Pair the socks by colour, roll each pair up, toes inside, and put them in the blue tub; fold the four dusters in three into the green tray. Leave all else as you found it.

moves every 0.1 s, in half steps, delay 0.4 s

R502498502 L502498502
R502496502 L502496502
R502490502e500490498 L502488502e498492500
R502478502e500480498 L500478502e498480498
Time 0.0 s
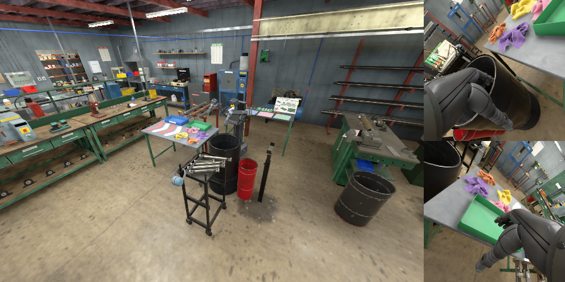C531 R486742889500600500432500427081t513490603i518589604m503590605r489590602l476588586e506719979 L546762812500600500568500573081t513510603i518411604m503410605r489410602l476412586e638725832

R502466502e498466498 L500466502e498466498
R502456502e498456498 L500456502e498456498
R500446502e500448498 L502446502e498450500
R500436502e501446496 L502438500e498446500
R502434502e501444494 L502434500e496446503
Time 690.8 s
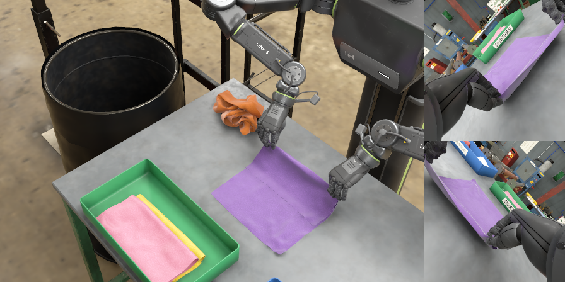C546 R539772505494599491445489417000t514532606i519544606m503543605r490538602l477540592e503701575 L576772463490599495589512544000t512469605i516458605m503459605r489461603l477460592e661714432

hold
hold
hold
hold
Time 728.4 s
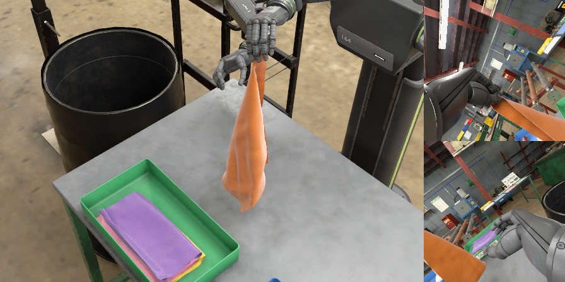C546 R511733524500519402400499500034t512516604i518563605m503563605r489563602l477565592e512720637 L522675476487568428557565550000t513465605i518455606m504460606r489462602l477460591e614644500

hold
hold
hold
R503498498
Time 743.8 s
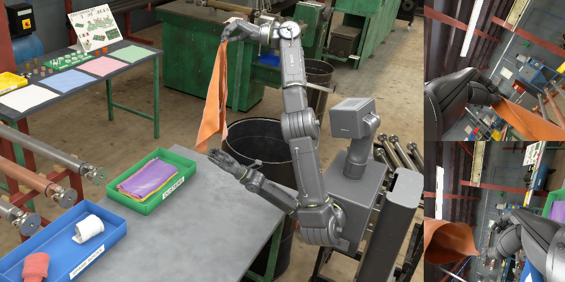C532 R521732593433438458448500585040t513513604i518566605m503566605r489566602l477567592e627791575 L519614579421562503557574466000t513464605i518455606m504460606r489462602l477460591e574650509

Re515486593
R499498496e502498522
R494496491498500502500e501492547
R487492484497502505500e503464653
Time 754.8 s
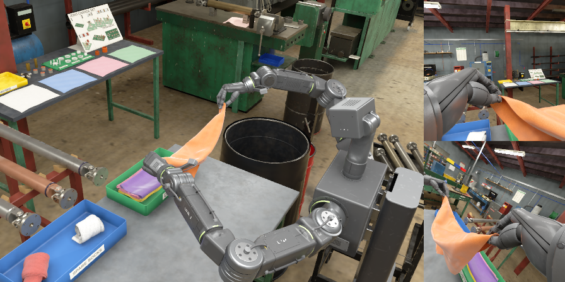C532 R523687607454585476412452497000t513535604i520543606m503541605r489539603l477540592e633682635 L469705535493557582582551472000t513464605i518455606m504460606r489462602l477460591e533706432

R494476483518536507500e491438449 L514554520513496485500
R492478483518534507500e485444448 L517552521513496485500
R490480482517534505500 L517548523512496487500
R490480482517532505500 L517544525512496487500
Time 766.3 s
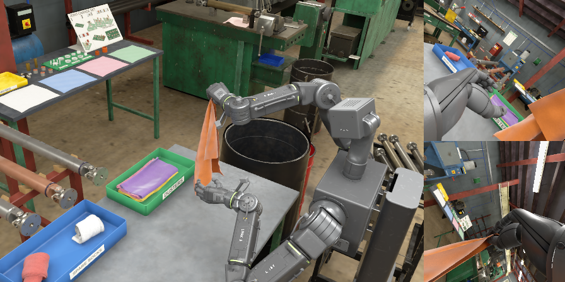C532 R513673595492556582435434538000t514536604i521544606m503541605r489539603l477540592e605653572 L511734551470514595595500530041t513487605i518434605m503434605r489434602l477432592e540765452

hold
hold
hold
hold
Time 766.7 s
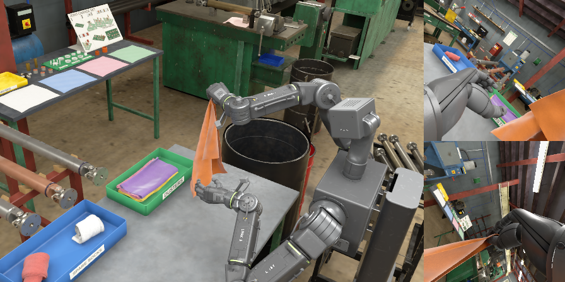C532 R513673595492556582435434538000t514536604i521544606m503541605r489539603l477540592e605653572 L511734551470514595595500530041t513487605i518434605m503434605r489434602l477432592e540765452

hold
hold
hold
hold
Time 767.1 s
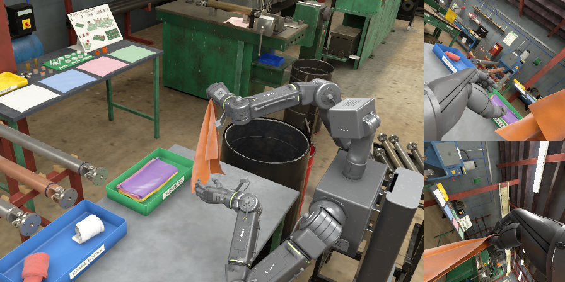C532 R513673595492556582435434538000t514536604i521544606m503541605r489539603l477540592e605653572 L511734551470514595595500530041t513487605i518434605m503434605r489434602l477432592e540765452

hold
hold
hold
hold
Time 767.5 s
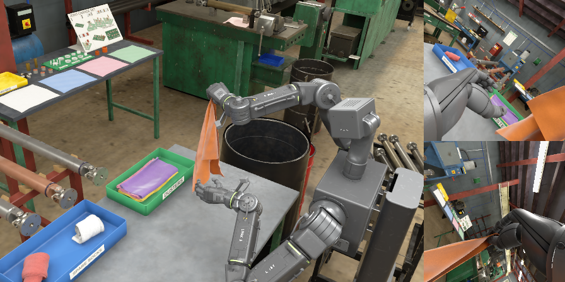C532 R513673595492556582435434538000t514536604i521544606m503541605r489539603l477540592e605653572 L511734551470514595595500530041t513487605i518434605m503434605r489434602l477432592e540765452

hold
hold
hold
hold
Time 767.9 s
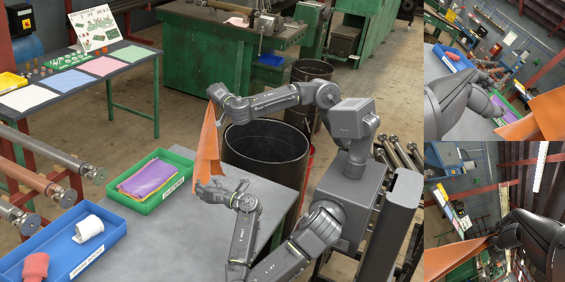C532 R513673595492556582435434538000t514536604i521544606m503541605r489539603l477540592e605653572 L511734551470514595595500530041t513487605i518434605m503434605r489434602l477432592e540765452

hold
hold
hold
hold
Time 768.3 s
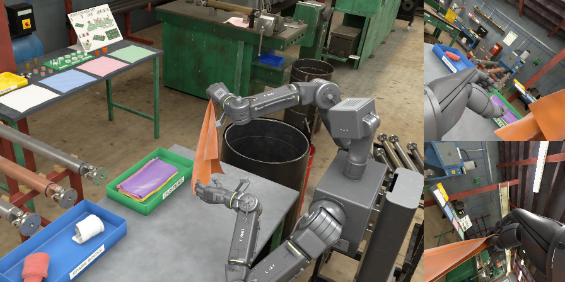C532 R513673595492556582435434538000t514536604i521544606m503541605r489539603l477540592e605653572 L511734551470514595595500530041t513487605i518434605m503434605r489434602l477432592e540765452

hold
hold
hold
hold
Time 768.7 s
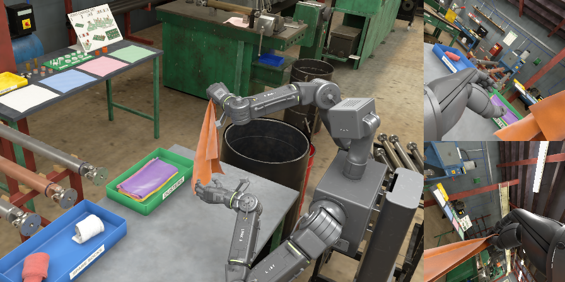C532 R513673595492556582435434538000t514536604i521544606m503541605r489539603l477540592e605653572 L511734551470514595595500530041t513487605i518434605m503434605r489434602l477432592e540765452

hold
hold
hold
hold
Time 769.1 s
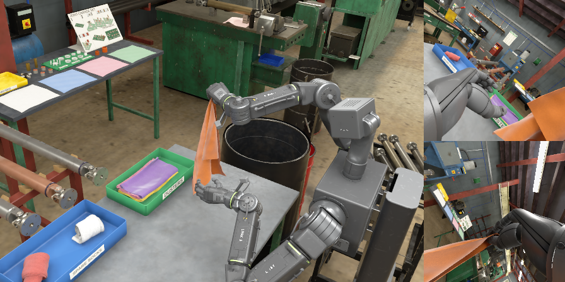C532 R513673595492556582435434538000t514536604i521544606m503541605r489539603l477540592e605653572 L511734551470514595595500530041t513487605i518434605m503434605r489434602l477432592e540765452

hold
hold
hold
hold
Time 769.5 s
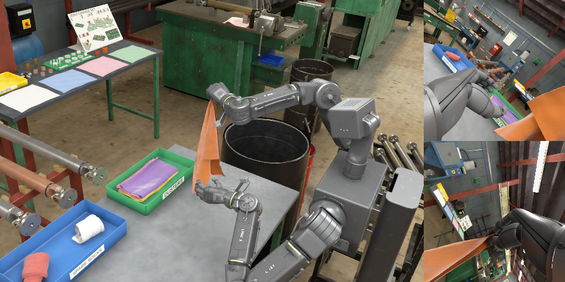C532 R513673595492556582435434538000t514536604i521544606m503541605r489539603l477540592e605653572 L511734551470514595595500530041t513487605i518434605m503434605r489434602l477432592e540765452

hold
hold
hold
hold
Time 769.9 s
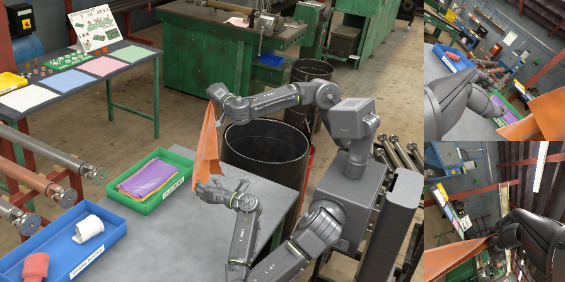C532 R513673595492556582435434538000t514536604i521544606m503541605r489539603l477540592e605653572 L511734551470514595595500530041t513487605i518434605m503434605r489434602l477432592e540765452

hold
hold
hold
hold
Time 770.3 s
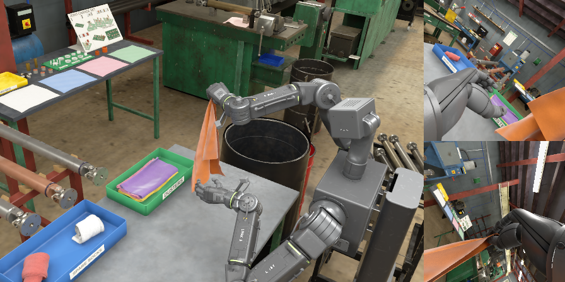C532 R513673595492556582435434538000t514536604i521544606m503541605r489539603l477540592e605653572 L511734551470514595595500530041t513487605i518434605m503434605r489434602l477432592e540765452

hold
hold
hold
hold
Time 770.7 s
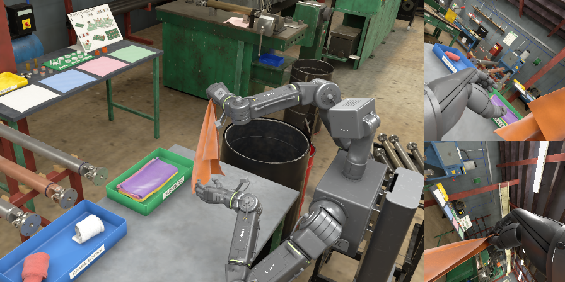C532 R513673595492556582435434538000t514536604i521544606m503541605r489539603l477540592e605653572 L511734551470514595595500530041t513487605i518434605m503434605r489434602l477432592e540765452

hold
hold
L499496506500508500500t500497500i500502500m500501500r500502500l500502500
L495494513502518500500t500495499r500503500l500503500e492478479
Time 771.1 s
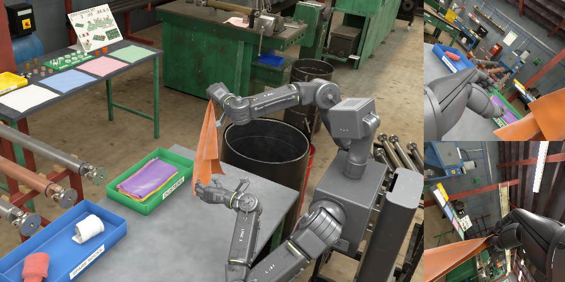C532 R513673595492556582435434538000t514536604i521544606m503541605r489539603l477540592e605653572 L511734551470514595595500530041t513487605i518434605m503434605r489434602l477432592e540765452

L490492518504526501500t500490499i500504500m500502500e488468470
L486490521506532501500t500498500i500501500m501500500e489464467
L484490524506536501500t500494499i500504499m500502500
L485488526506540499500t500504500i499500500
L483488526506542499500i500499500
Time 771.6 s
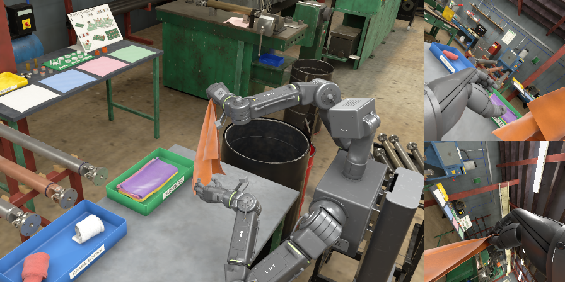C532 R513673595492556582435434538000t514536604i521544606m503541605r489539603l477540592e605653572 L511734552474514596597500526037t513485605i518436605m503435605r489436602l477434592e540764450

L481486528506544499500i500499500
L479486529508544498500
L480486531508544500500
L481486528508544500500
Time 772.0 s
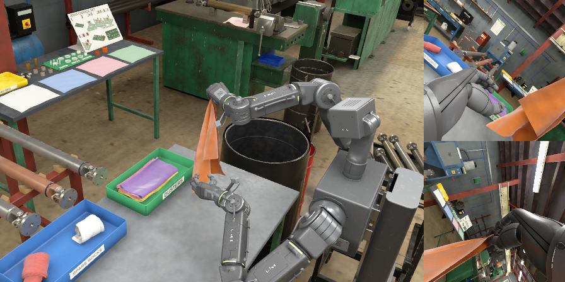C532 R513673595492556583435434538000t514536604i521544606m503541605r489539603l477540592e605653572 L509733556494510599600499506029t513480604i518439605m503437605r489437602l477435592e538758446

L483486528506542501500
L483486526506538499500
L482486524506534499500
L481488518506528499500e462360524
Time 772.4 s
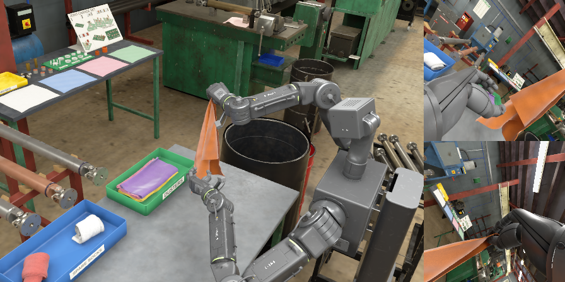C532 R513673595492556582435434538000t514536604i521544606m503541605r489539603l477540592e605653572 L506731561520506598598498480034t513484604i518438605m503437605r489437602l477435592e534750444

L480490512504524501500e470382535
L487494509502518502500
L497496505
hold
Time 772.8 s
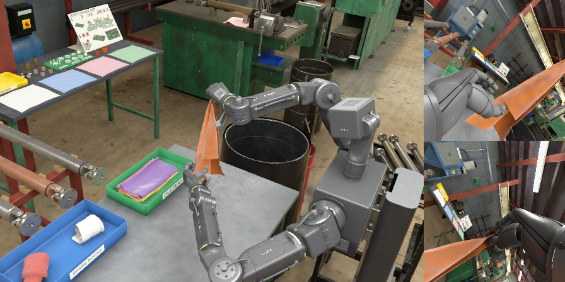C532 R513673595492556583435434538000t514536604i521544606m503541605r489539603l477540592e605653572 L504728567546501589589499454034t513484604i518438605m503437605r489437602l477435592e525726447

L504498501498500500500
hold
L504498501
hold
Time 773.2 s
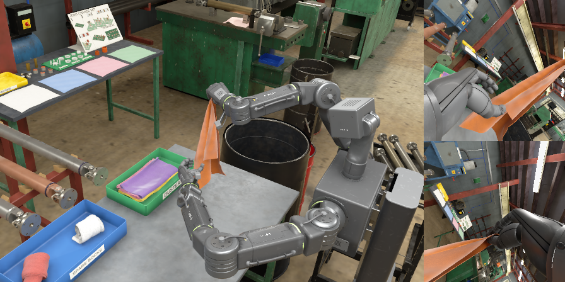C532 R513673595492556582435434538000t514536604i521544606m503541605r489539603l477540592e605653572 L501727568554499584584501446034t513484604i518438605m503437605r489437602l477435592e523718450

hold
hold
hold
hold
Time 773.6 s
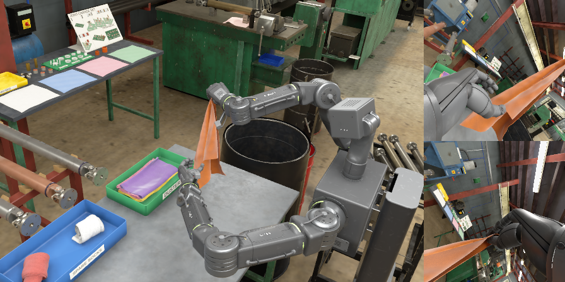C532 R513673595492556583435434538000t514536604i521544606m503541605r489539603l477540592e605653572 L502727568554500584584500446034t513484604i518438605m503437605r489437602l477435592e523717450

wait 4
L506498509
L510498518
L514500530
L519500535
L522498536
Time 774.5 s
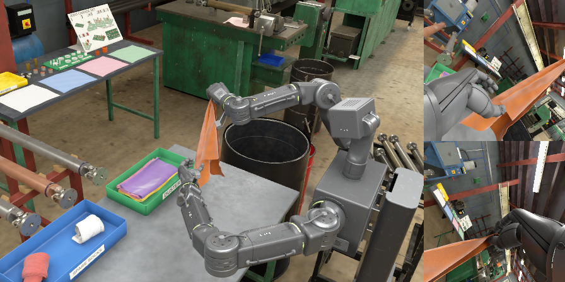C532 R513673595492556582435434538000t514536604i521544606m503541605r489539603l477540592e605653572 L502727568554500584584500446034t513484604i518438605m503437605r489437602l477435592e522717450

L524498536
L525498534
L525498534
L524498530
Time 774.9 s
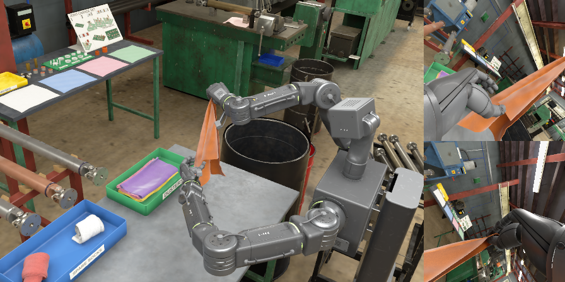C532 R513673595492556582435434538000t514536604i521544606m503541605r489539603l477540592e605653572 L503728572554500584584500446034t513484604i518438605m503437605r489437602l477435592e522719453

L521498524
L517500515
hold
hold
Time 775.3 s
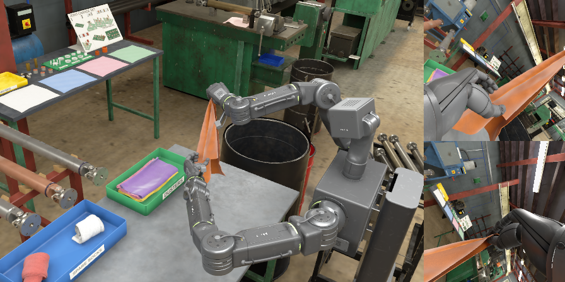C532 R513673595492556582435434538000t514536604i521544606m503541605r489539603l477540592e605653572 L507727578554500584584500446034t513484604i518438605m503437605r489437602l477435592e521724457

hold
L502498502
hold
hold
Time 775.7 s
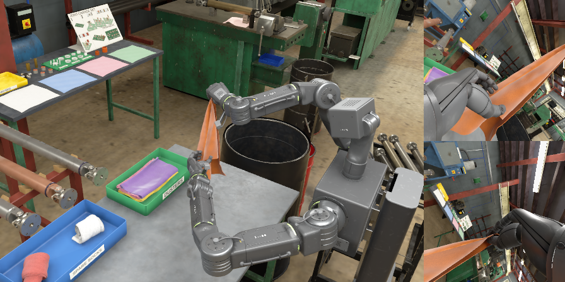C532 R513673595492556582435434538000t514536604i521544606m503541605r489539603l477540592e605653572 L509727581554500584584500446034t513484604i518438605m503437605r489437602l477435592e521727459

hold
hold
hold
hold
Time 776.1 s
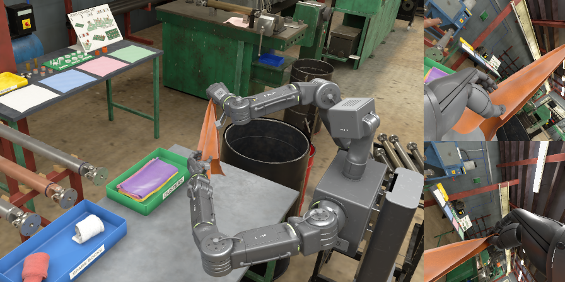C532 R513673595492556582435434538000t514536604i521544606m503541605r489539603l477540592e605653572 L509727581554500584584500446034t513484604i518438605m503437605r489437602l477435592e520727459

hold
Lt500496500i500504500m500505500r500505500l500505500
hold
Lt500496500i500504500m500505500r500505500l500505500
Lt500496500i500504500m500505500r500505500l500505500
Li500504500m500505500r500505500l500505500
Lt500497500i500504500m500505500r500506500l500505500
Lt500496500i500504500m500505500r500506500l501505500
Li500504500m500505500r500506500l501505500
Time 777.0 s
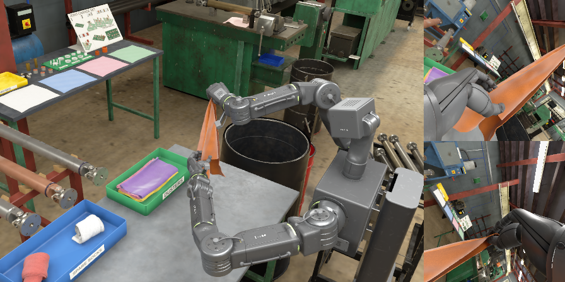C532 R513673595492556582435434538000t514536604i521544606m503541605r489539603l477540592e605653572 L509727581554500584584500446026t513480604i518442605m503442605r489442602l476440592e520727459

Lt500496500i500504500m500505500r500506500l500505500
Lt500496500i500504500m500505500r500506500l500505500
Lt500496500i500504500m500505500r500505500l500505500
Lt499496500i500504500m500505500l500505500
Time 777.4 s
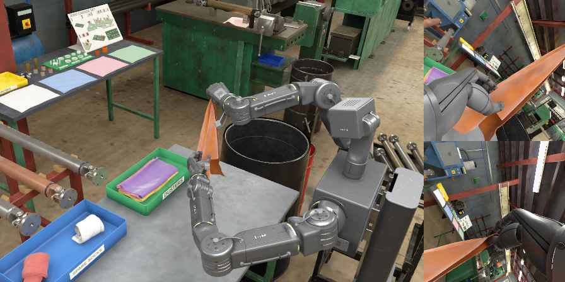C532 R513673595492556582435434538000t514536604i521544606m503541605r489539603l477540592e605653572 L509727581554500584584500446015t513476604i518447605m503449605r489450602l477447592e520727459

Lt499496500i500505500m500504500
Lt500496500i500505500m500503500r500502500l500503500
Lt500495500i500505500m500505500r500505500l500505500
Lt500494500i500506499
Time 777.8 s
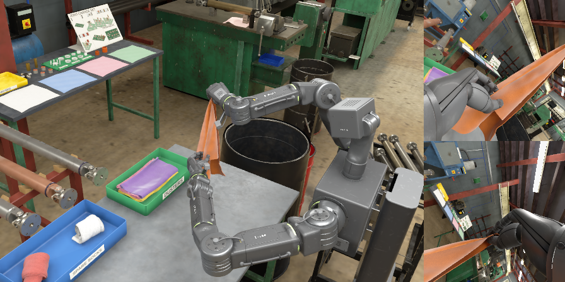C532 R513673595492556582435434538000t514536604i521544606m503541605r489539603l477540592e605653572 L509727581554500584584500446007t513472604i518451605m503454605r489456603l477452592e520727459

Lt500493499i500506498
Li500504498
Lt501485495i499508497m501506497
Lt502479492i498511496m501508496
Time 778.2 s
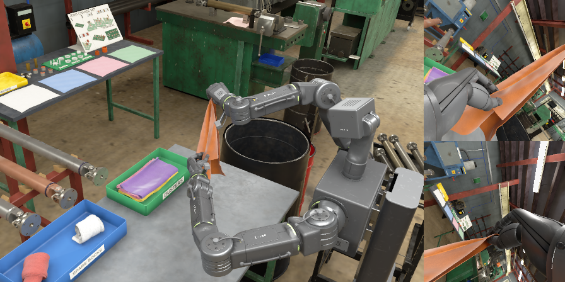C532 R513673595492556582435434538000t514536604i521544606m503541605r489539603l477540592e605653572 L509727581554500584584500446000t512470605i518456606m503458606r489459603l476457592e520727459

Lt502478491i498512495m501508495
hold
hold
hold
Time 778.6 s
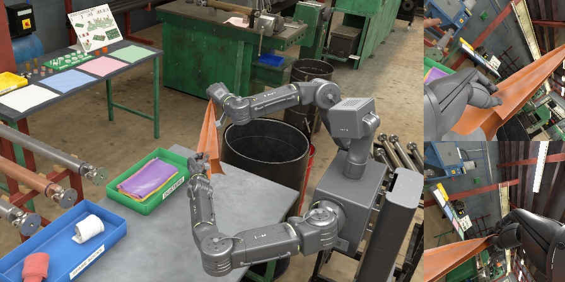C532 R513673595492556582435434538000t514536604i521544606m503541605r489539603l477540592e605653572 L509727581554500584584500446000t512469606i518457606m503459607r489462603l477460592e520727459

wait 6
R503502504496496501500 L497496495495498507500
R504508507495490503500 L489494486493498514500
R502512510493486504500e508500537 L481492479490496520500
R502514512491484504500e509502545 L479490478489494525500
R501514514491484504500e509502545 L477490476489494527500
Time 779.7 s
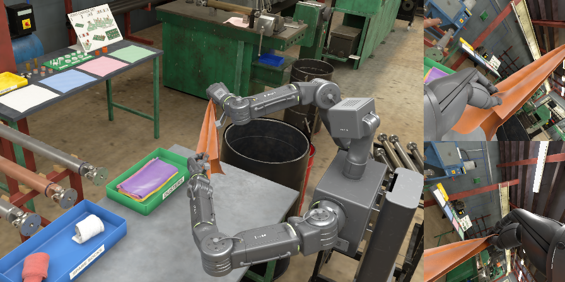C532 R513673595492556582435434538000t514536604i521544606m503541605r489539603l477540592e605653573 L509727581554500584584500446000t512469605i517457606m502459606r489462603l477460592e520727459

R499514515491482506500 L475488477488494529500
R499516515489482506500 L474486475486494531500
R501518514489480506500 L474484475486492531500
R501520516487480507500e515506554 L472482475484492534500
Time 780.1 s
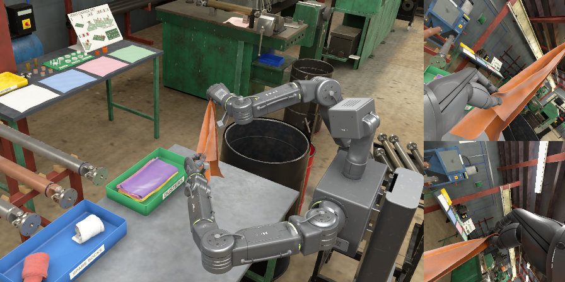C532 R512675596485559580433435536000t513536604i521544606m503541605r489539603l477540592e607653577 L506727578552509585585506448000t512469605i517457606m502459606r489462603l477460592e520721457

R499520516487478507500e514514567 L473482477484492534500
R498520519487476507500e512518569 L473478479483492536500
R498522521487476507500e513524573 L473478479483492538500
R500522518487476507500e511530575 L471474479483492538500
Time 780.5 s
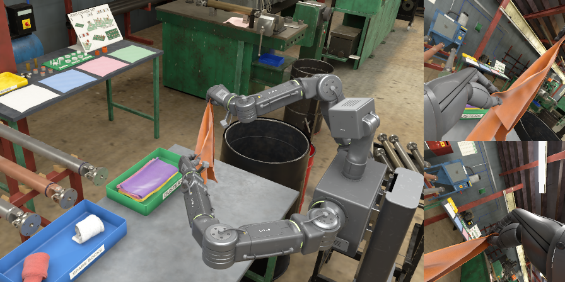C532 R511678598475563574432435533000t513536604i521543606m503540605r489539603l477540592e610652584 L501725574545525586585518450000t512469605i517457606m502459606r489462603l477460592e521713454

R500522518487476507500 L471472479484490540500
R498522519487476507500 L474470481484490540500
R498522521487474507500 L474468483482490540500
R498522521485474507500 L477466486481492539500
